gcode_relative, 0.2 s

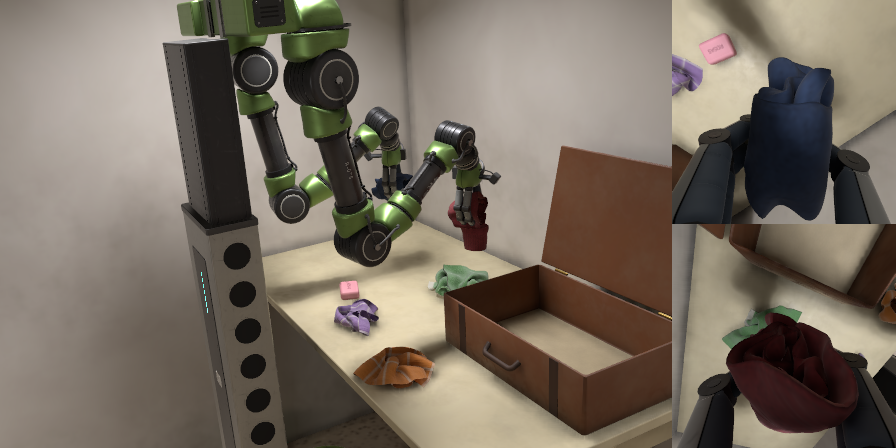R 501 -133 262, 0 0 -100, -89 -46 0, 14, tips 0 -16 144, 12 15 146, -12 16 146. L 476 216 262, 0 0 -100, 74 67 0, 16, tips 0 16 145, 12 -17 146, -12 -16 146. Base. Camera -466 -1492 815, 38 87 -31, 90 -42 -9

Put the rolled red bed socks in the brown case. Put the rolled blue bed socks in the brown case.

T1 G91 G1 X0.0 Y0.0 Z0.0 A0.0 B0.0 C0.0 S0.3
T2 G91 G1 X0.0 Y0.0 Z0.0 A0.0 B0.0 C0.0 S1.5
M100 (base) 0.9 -7.8 0.0
